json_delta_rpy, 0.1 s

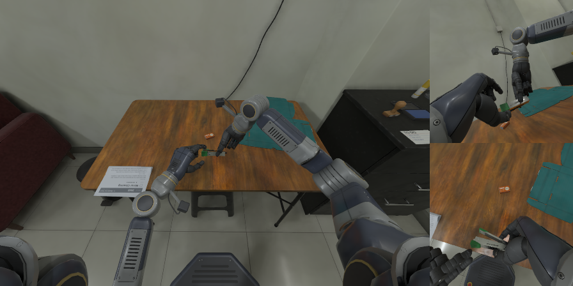R 502 -15 151, -47 48 -74, 82 -7 -57, 12, tips 15 28 125, 15 65 126, 7 44 67, -10 42 59, -21 41 54. L 461 45 182, 64 -56 -53, -55 15 -82, 27, tips 15 -17 124, 15 -76 126, 6 -43 74, -10 -40 66, -22 -39 59. Base. Head 0 48. Camera 112 0 639, 67 0 -74, 0 -100 0

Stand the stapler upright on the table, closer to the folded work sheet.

{"right": {"grip": 0.00}, "left": {"position": {"x": 5.3, "y": -4.9, "z": -5.9}, "rotation": {"roll": -1.8, "pitch": 0.6, "yaw": 0.8}}}
